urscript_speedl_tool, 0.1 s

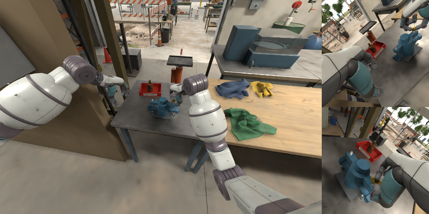R 87 503 543, -3 100 7, -32 -7 95, 3, tips 24 40 132, 28 72 135, 9 55 79. L -229 430 496, 0 100 0, -42 0 -91, 61, tips 21 -17 153, 33 -99 155, 9 -99 155. Base. Head -12 45. Camera 624, 0 71 70, 100 0 0

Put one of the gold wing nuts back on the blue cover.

speedl(in_tool([-0.002, -0.002, 0.021, 0.00, 0.00, 0.00]), a=5) # right
rq_move(255) # right
set_thumb([0.000, 0.000, 0.000]) # right
set_index([0.000, 0.000, 0.000]) # right
set_middle([0.000, 0.000, 0.000]) # right
speedl(in_tool([0.000, 0.000, 0.000, 0.00, 0.00, 0.00]), a=5) # left
rq_move(124) # left
set_thumb([0.000, 0.000, 0.000]) # left
set_index([0.000, 0.000, 0.000]) # left
set_middle([0.000, 0.000, 0.000]) # left
set_base([0.000, 0.000, 0.00])
set_head([0.00, 0.00])
